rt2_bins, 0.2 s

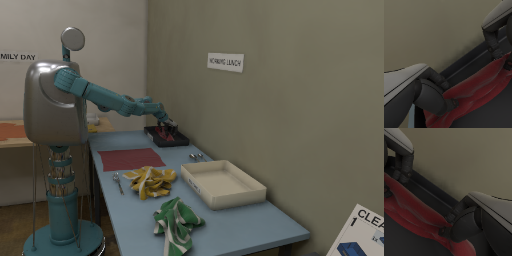R 652 0 28, 0 17 -99, 100 0 0, 2, tips 13 35 125, 20 51 126, 4 53 125. L 651 135 31, 0 -17 -99, -100 0 0, 3, tips 17 -34 124, 22 -55 126, 4 -50 126. Base. Camera 49 -1762 551, 38 89 -24, 92 -38 5

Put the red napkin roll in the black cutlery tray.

0 134 128 127 128 128 128 255 128 128 128 128 128 128 128 128 128 134 128 126 128 128 128 255 128 128 128 128 128 128 128 128 128 128 128 128
